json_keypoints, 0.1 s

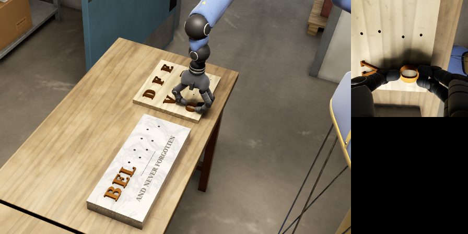R 580 -395 8, 0 0 -100, -94 34 0, 36, tips 0 -31 159, 15 27 160, -15 27 160. Base. Camera 715 916 1182, -4 -73 -69, -100 -2 8
{"arm": {"points": [580.0, -395.0, 128.4, 606.5, -404.4, 8.5, 554.2, -385.5, 8.4], "thumb": [0.0, -31.1, 158.8], "index": [15.2, 26.9, 160.5], "middle": [-15.2, 27.1, 160.5]}, "base": [0.0, 0.0, 0.000]}

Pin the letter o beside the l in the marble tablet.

{"arm": {"points": [580.1, -394.9, 132.9, 599.6, -401.8, 13.0, 561.3, -388.0, 12.9], "thumb": [0.0, -23.2, 155.5], "index": [15.2, 20.7, 157.7], "middle": [-15.2, 20.9, 157.7]}}
